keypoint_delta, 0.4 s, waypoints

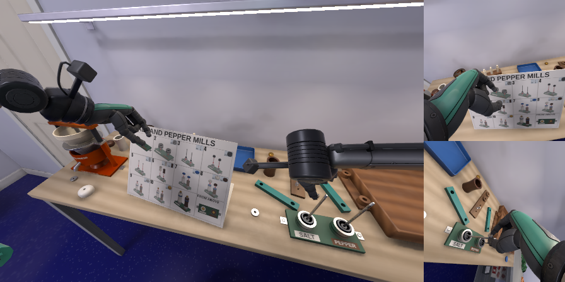R 254 325 210, 44 87 -22, 42 2 91, 0, tips 16 36 124, 16 58 126, 7 44 67, -10 41 61, -21 41 54. L -197 232 328, 47 88 -2, -4 0 -100, 14, tips 15 -26 124, 15 -67 126, 6 -43 74, -10 -40 66, -22 -39 60. Base. Camera 508, -1 60 80, 100 2 0

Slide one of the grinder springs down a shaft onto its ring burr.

R558453485446523519444524520t500507498i501493498m500500499r500500499l500500499 L500500500500500505499500496t500499499i500500500m500500500r500500500l501500500 B500500500
